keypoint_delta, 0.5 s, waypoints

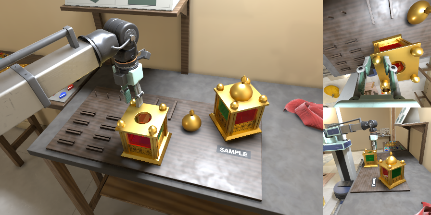R -121 484 577, 0 100 0, 86 0 -50, 34. Camera 659, -4 67 74, 100 6 0

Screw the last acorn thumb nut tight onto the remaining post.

R500500500507500437494499563
